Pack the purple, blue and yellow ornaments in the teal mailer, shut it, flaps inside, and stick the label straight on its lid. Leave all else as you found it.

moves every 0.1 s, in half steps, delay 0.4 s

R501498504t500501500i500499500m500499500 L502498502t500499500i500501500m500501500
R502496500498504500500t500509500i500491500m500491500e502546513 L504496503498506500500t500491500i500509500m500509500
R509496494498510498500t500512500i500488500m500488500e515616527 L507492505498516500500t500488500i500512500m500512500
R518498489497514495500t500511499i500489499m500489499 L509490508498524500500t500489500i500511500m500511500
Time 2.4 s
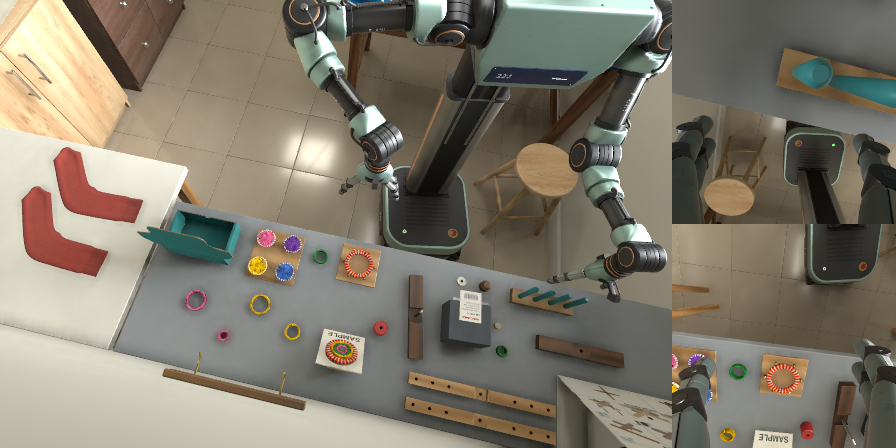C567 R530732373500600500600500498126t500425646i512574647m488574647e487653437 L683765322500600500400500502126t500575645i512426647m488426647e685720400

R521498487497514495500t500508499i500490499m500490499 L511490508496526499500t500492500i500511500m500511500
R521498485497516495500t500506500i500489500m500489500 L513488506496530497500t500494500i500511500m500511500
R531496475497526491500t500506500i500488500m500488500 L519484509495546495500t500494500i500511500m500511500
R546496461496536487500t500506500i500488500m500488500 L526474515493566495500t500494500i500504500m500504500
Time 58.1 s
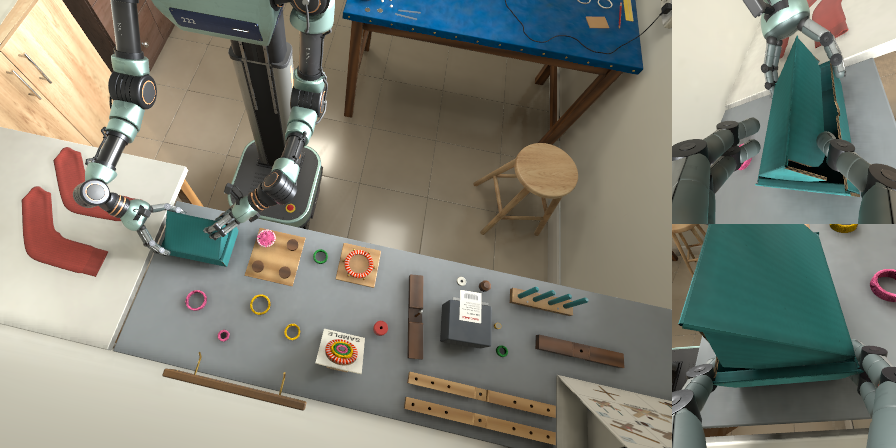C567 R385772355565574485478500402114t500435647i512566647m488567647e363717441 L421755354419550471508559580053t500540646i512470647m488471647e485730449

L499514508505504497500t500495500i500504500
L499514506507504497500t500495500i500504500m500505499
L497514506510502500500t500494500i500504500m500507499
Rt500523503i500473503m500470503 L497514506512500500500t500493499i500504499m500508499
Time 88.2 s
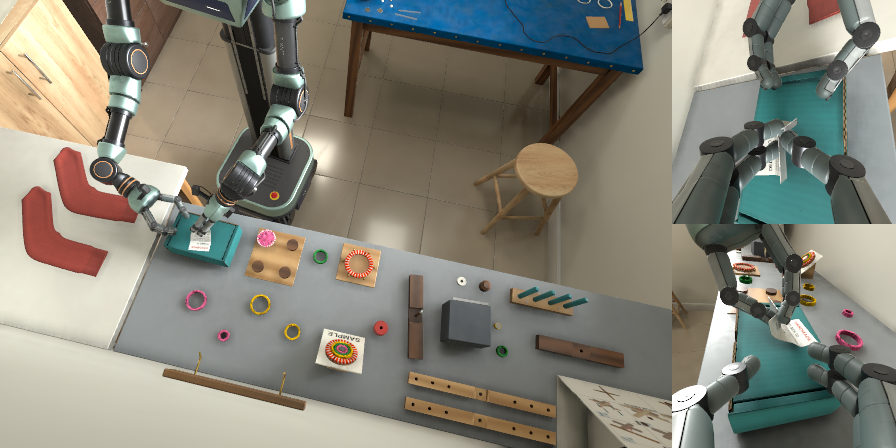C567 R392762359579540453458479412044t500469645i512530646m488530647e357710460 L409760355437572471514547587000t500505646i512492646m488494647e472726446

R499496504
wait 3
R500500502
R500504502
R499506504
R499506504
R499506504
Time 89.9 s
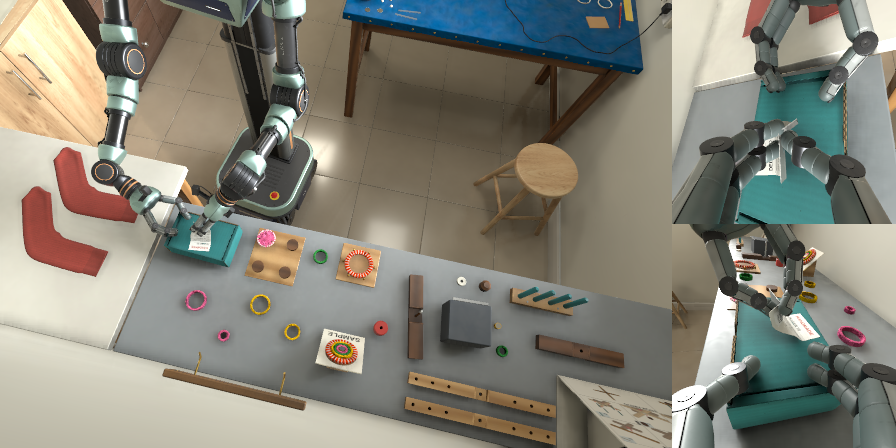C567 R392765359579540453459479411044t500469645i512530646m488530647e355707458 L409760355437572471514547587000t500505646i512492646m488493647e472726446

hold
hold
R502500502 L504498501
R502502502 L507498497
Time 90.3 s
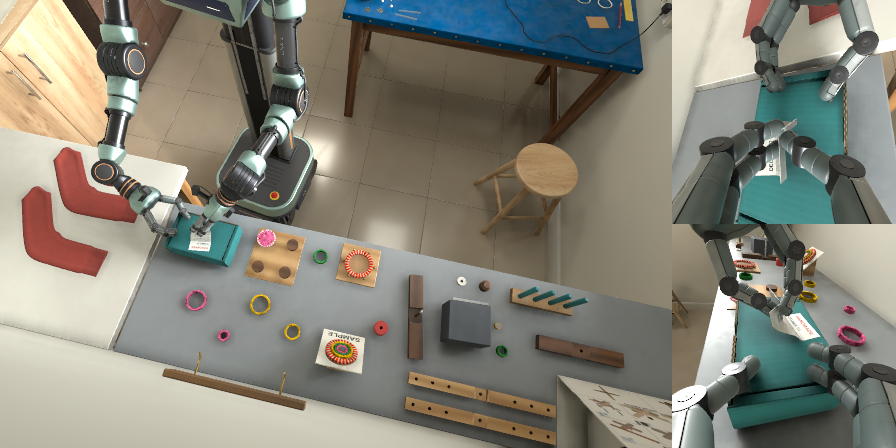C567 R392765359579540453458479411044t500469645i512530646m488530647e356708458 L409760354437572471514547587000t500505646i512492646m488493647e472726446

R499502504 L504496491498500502500
L499492486496500501500
L497490481496500501500t500494497i500508496m500506497
L494490477496500501500t500493497i500509496
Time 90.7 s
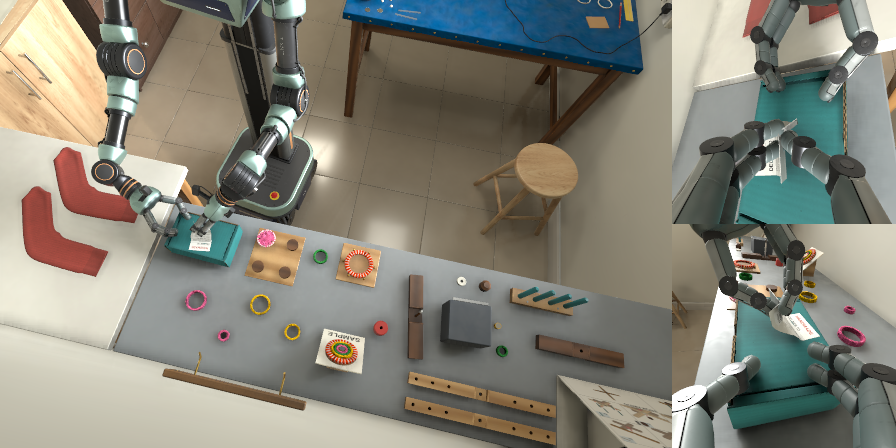C567 R392765359579540453458479412044t500469645i512530646m488530647e356708458 L409760354437572471514547587000t500505646i512492646m488494647e472726446

L494492477494500501500
Rt500498500 L491492480m500507497
L491488484496500501500
L494484487494500501500t500496498i500506498m500505498
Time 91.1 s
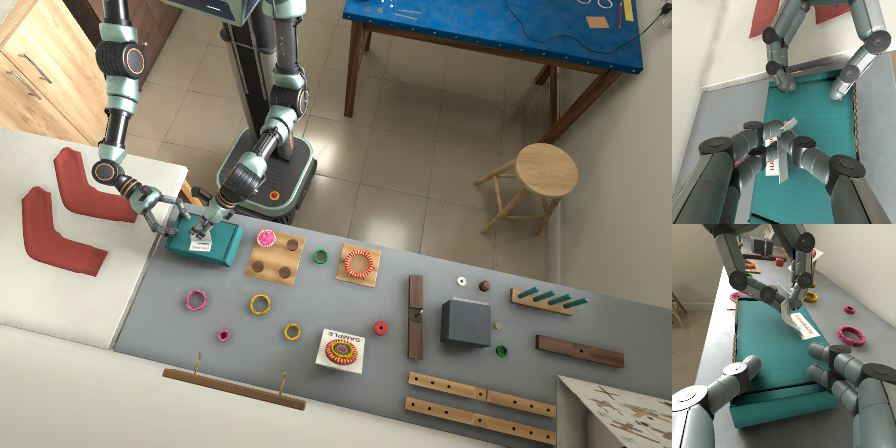C567 R392765359579540453458479412043t500470645i512530646m488530647e356707458 L409758352437571470514549586000t500505645i512492646m488494647e472725444

Rt500498501 L498482489t500494497i500506497
L497482491t500493497i500507497m500505498
Lt500494497i500505497
Lt500495498i500504498m500504499
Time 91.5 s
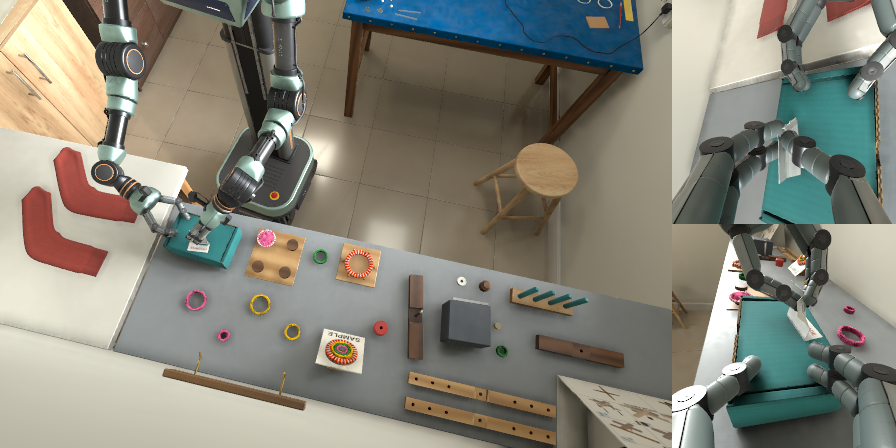C567 R392765359579540453458479412043t500470645i512530646m488530646e355707458 L408757347436570468514552584000t500505646i512492646m488494647e470724441

hold
Rt500497500
L500498502
L500488500
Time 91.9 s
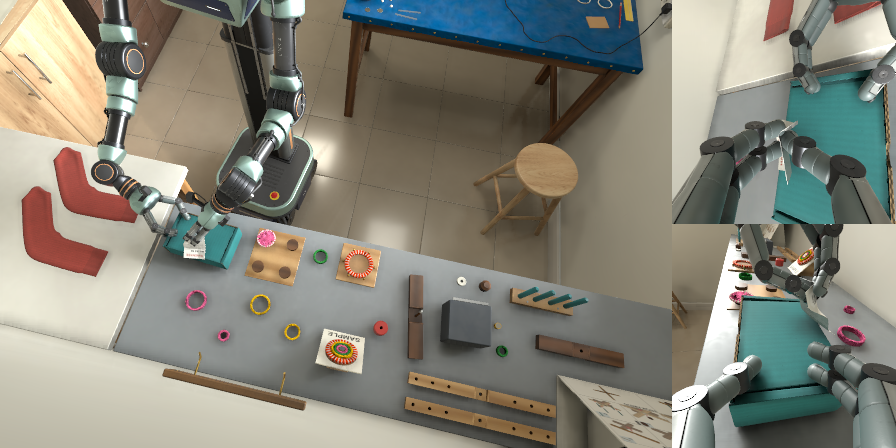C567 R392765359579540453458479412043t500470645i512530646m488530646e355707458 L407754345436569466514553583000t500505645i512493646m488494647e470724440

Rt500496501 L500478500496500501500
L500474502494502501500
L501474504492506501500
Rt500496501 L503472509485510503500
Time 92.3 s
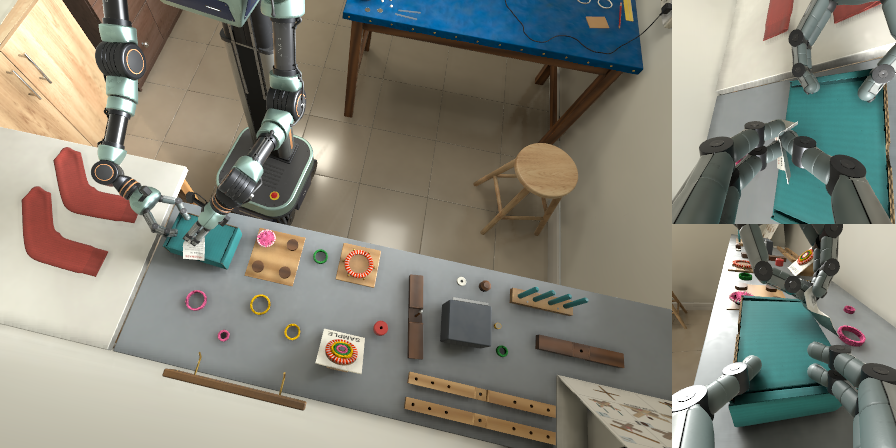C567 R392765359579540453458479412043t500470645i512530646m488530646e355707458 L407755345436569466514553584000t500505645i512493646m488494647e470724440

L504476513479516504500
Rt500496501 L508486522477522506500
L511496528476526508500
L511504530478526508500
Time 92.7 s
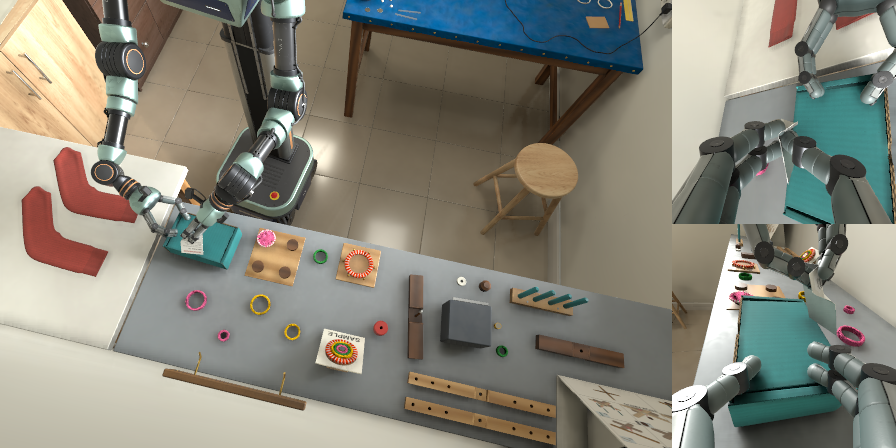C567 R391765359579540453458479412043t500470645i512530646m488530646e355707458 L407750345435568465515557581000t500505645i512493646m488494647e471724440

L511508528482520507500
L509510520489514506500
Rt500495501 L504508513493508505500
L499502506498504502500
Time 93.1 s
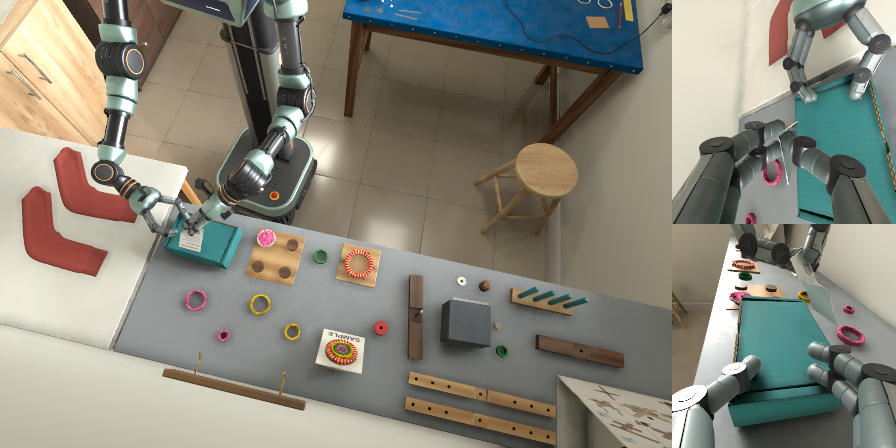C567 R391765359579540453458479412043t500469645i512530646m488530646e355707458 L409747350426558465525571566000t500505645i512493646m488494647e477725444

hold
hold
hold
hold
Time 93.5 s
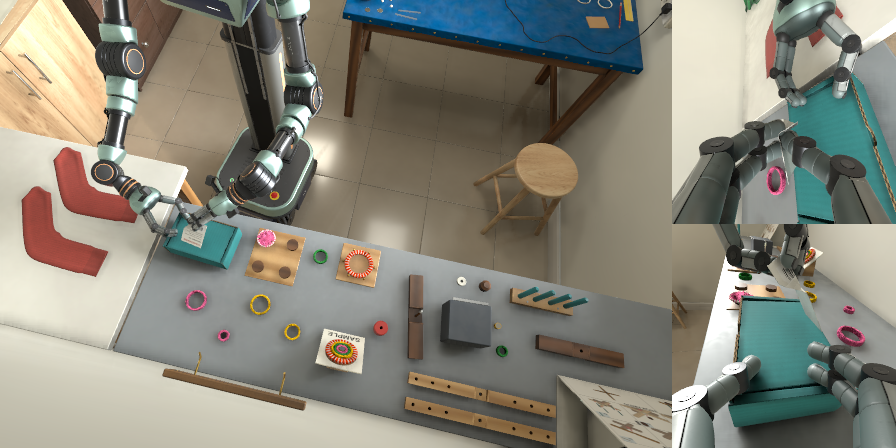C567 R392765359579540453458479412044t500469646i512530646m488530646e355707458 L410749353421553468527577558000t500505645i512493646m488494647e482726447

hold
L498496502
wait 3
L500508502500502500500
L499520504500504500500i500504499m500505498
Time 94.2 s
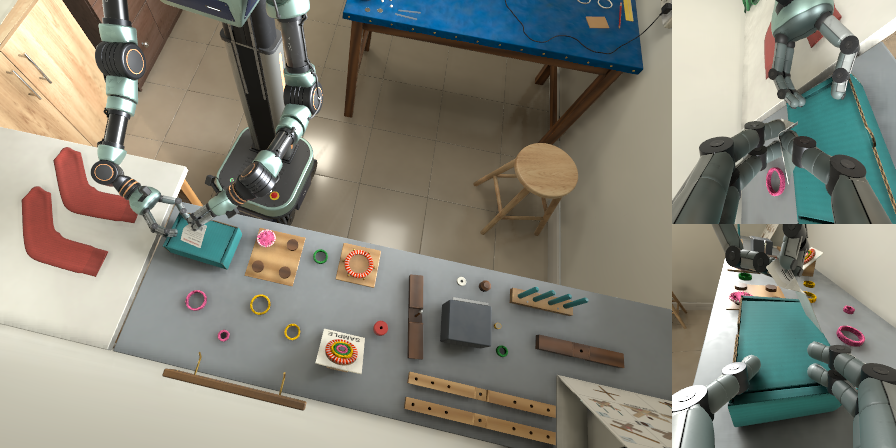C567 R391765359579540453458479412044t500469646i512530646m488530646e355707458 L410749353421553468528576558000t500505645i512493646m488494647e482726447

L497524504498504500500
L498524502500504500500
Rt500495500 L500520502509502496500
L502516502518500491500
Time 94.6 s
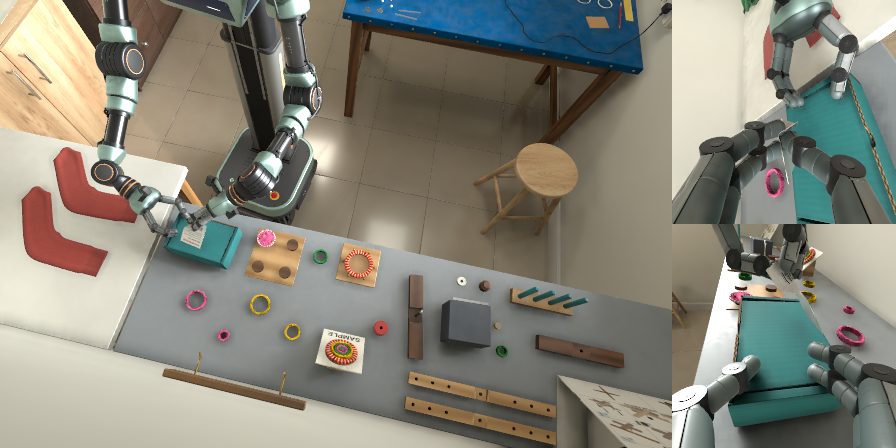C567 R391765359579540453458479412044t500469646i512530646m488530646e355707458 L410750353421553469528576558000t500505645i512493646m488494647e481726447

L501516504531500483500
L499516504543500475500
Rt500496501 L500516502547500474500
L500516500545500476500t500494497i500505498m500506497
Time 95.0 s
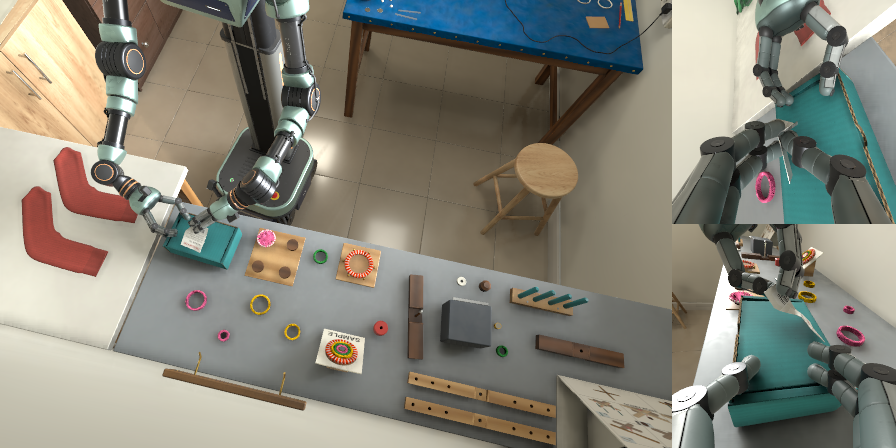C567 R391765359579540453458479412044t500469645i512530646m488530646e355707458 L409755354421555473531573560000t500505645i512493646m488494647e480725446

L500510502529500485500t500493497
Rt500497501 L500502502i500506498m500507497
Lt500495498i500504498m500504498
hold
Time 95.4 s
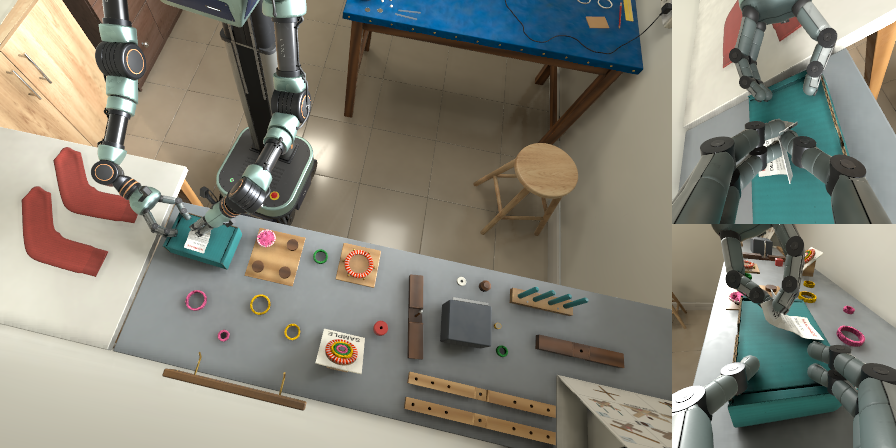C567 R392765359579540453458479412045t500468645i512530646m488530646e355707458 L410760354431572493541546579000t500505645i512493646m488494647e474722437

hold
L502498502498506500500
Rt500497500 L506498501498512500500
L508496501500516500500
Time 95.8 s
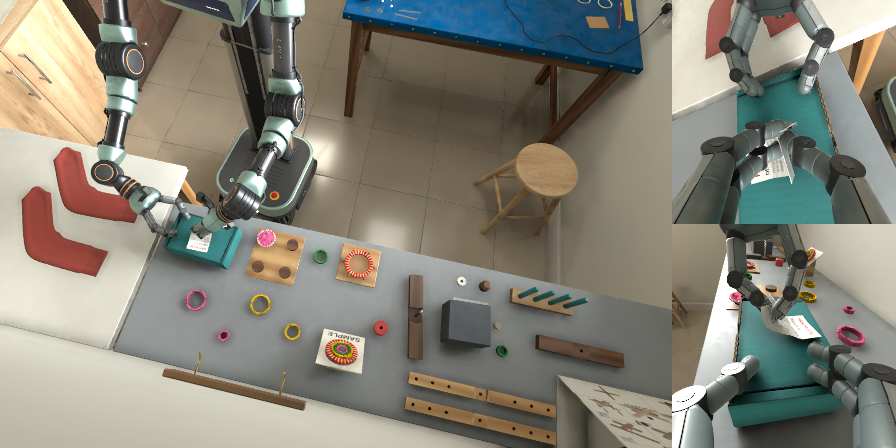C567 R392765359579540453458479412044t500468646i512530646m488530646e356707458 L410761355435576499542537582000t500505645i512493646m488495647e470719432

L506500501502514498500
L500510500514508490500
Rt500498501 L494520501523502484500
L492516501523500484500
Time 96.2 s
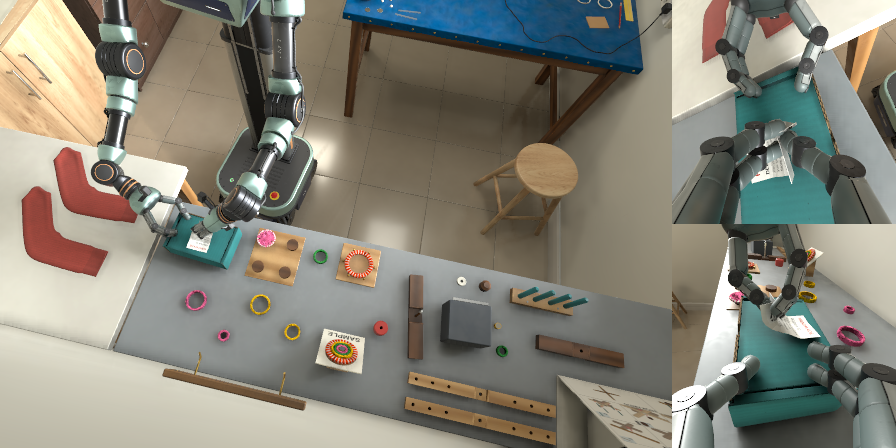C567 R392765359579540453458479412044t500468645i512530646m488530646e355707458 L411761354435576502547538580000t500505645i512493646m488494647e470718431

L496510499517500487500
L498506500516500489500
L498502500521500487500i500506498
L498502498523500486500t500493497i500506497m500505499
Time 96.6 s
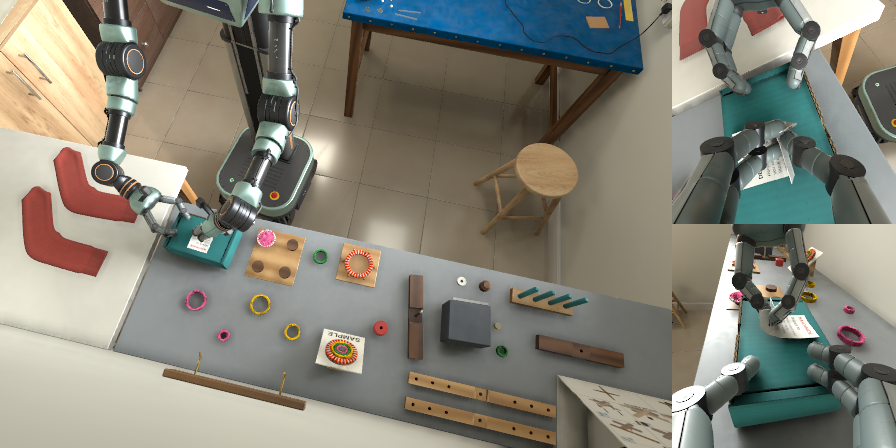C567 R392765359579540453458479412044t500469645i512530646m488530646e355707458 L411764355441579514553525581000t500505645i512493646m488495646e466714424

L498502498521500485500t500492496i500507497m500506498
L500502502512500490500m500505499
Li500506497
hold
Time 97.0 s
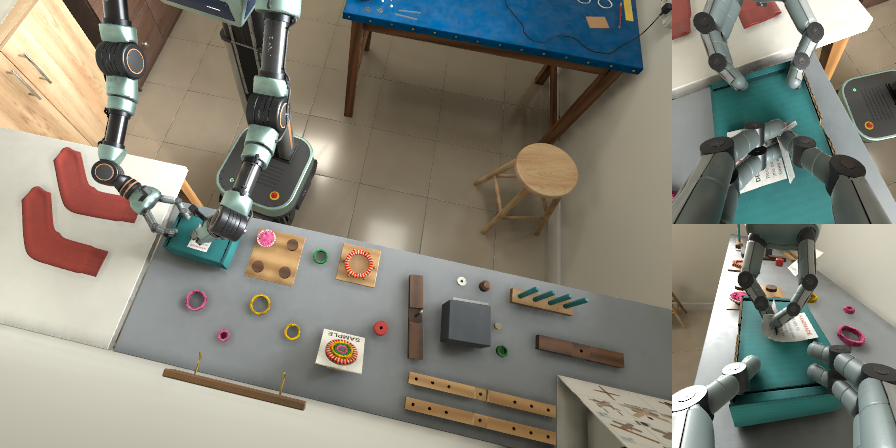C567 R392765359579540453458479412044t500469646i512530646m488530646e356707458 L410764354448581525555510583000t500505646i512493646m488495646e461707417

hold
Lt500503499i500500501m500501500
Lt500505500i500500501
Li500500499m500500501
Lt500506501i500500499m500499500
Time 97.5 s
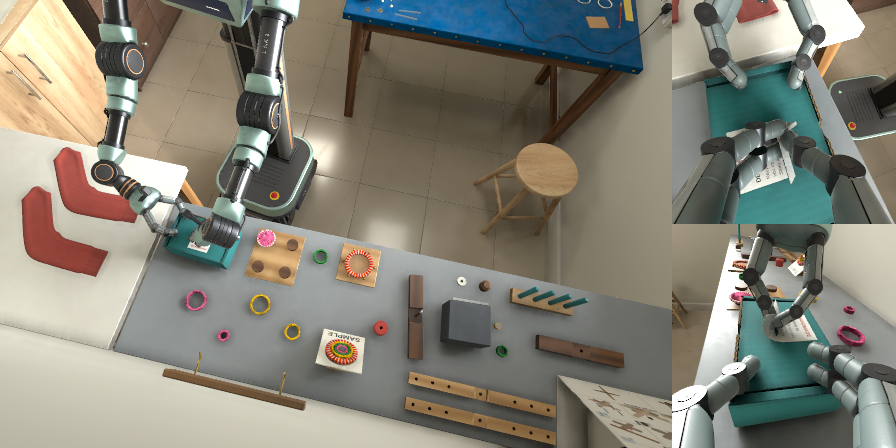C567 R392765359579540453458479412044t500469646i512530646m488530646e356707458 L410764353452582531556501583000t500505646i512493646m488495646e457699411

Lt500507501
Lt500508502
Lt500509502
Lt500510503
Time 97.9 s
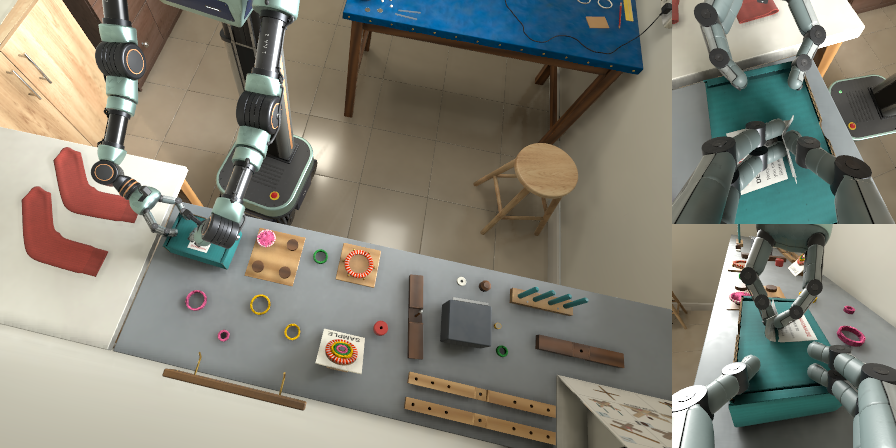C567 R392765359579540453458479412044t500469646i512530646m488530646e356707458 L409764353452582531556501583000t500509645i512493647m488496646e457699411

Lt500507501
Lt500506500
Lt500505500
Lt500506500
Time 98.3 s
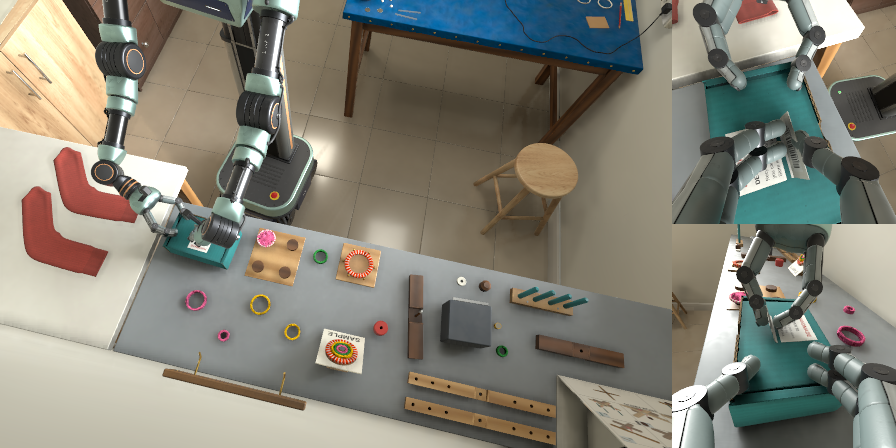C567 R392765359579540453458479412044t500469646i512530646m488530646e356707458 L409764354452582531556501583005t500517647i512493646m488496645e457699411

Lt500506500
Lt500506500
Rt500498500 Lt500506500
Lt500506500
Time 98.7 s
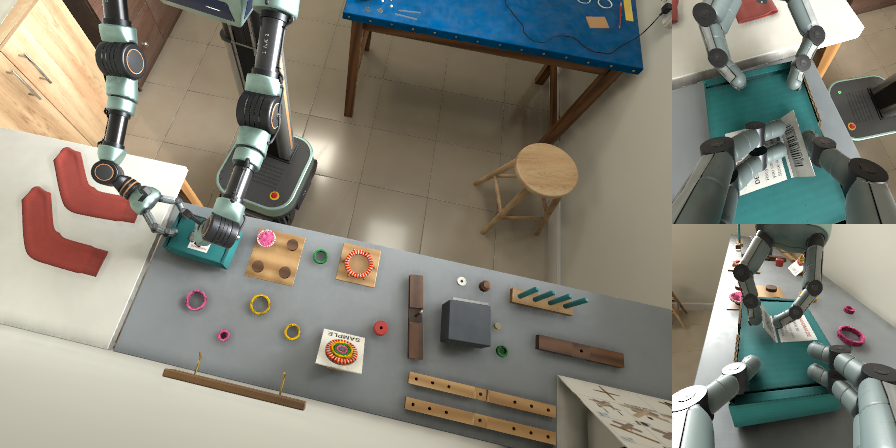C567 R392765359579540453458479412044t500469646i512530646m488530646e356707458 L409764354452582531556501583013t500525648i512493646m488495645e457699411

Lt500506499
Lt500506499
Lt500506499
L504500503t500488498i500483501m500481502
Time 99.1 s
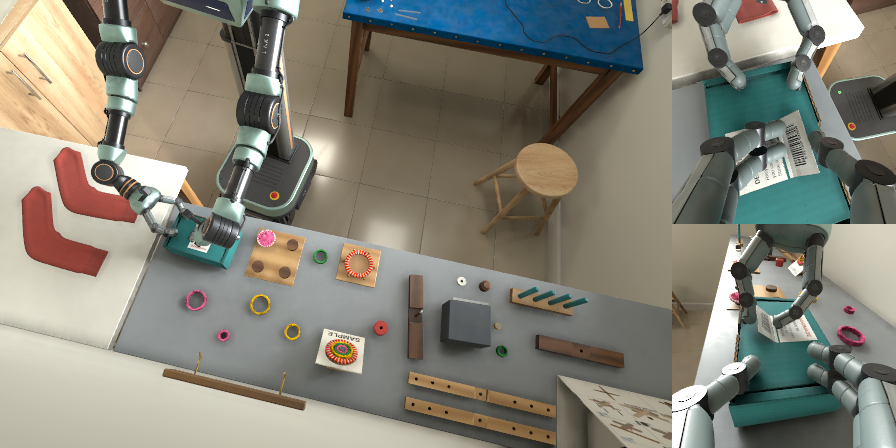C567 R392765359579540453458479412044t500469646i512530646m488530646e356707458 L409764354452582531556501583021t500533648i512493646m488495645e457699411

L505494507t500493498i500478501m500471501
L508486514500498498500i500478500m500468500
L516488523497492485500m500471498
L523492529493484472500i500493500m500491500
